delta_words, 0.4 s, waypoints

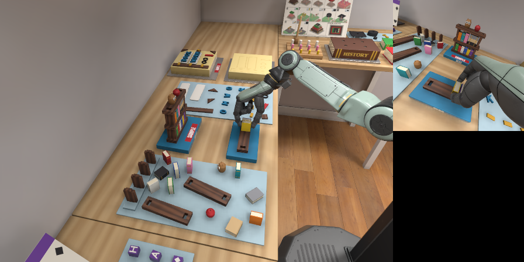R 168 613 743, -8 94 -32, -97 0 25, 16, tips 20 31 148, 21 79 150, 8 54 76, -14 52 67. Camera 690, -2 66 75, 100 3 0

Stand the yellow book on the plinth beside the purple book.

R left 1 down 9 away 2 tipright 1 close 15t501511498i501489498m500499501r500500500
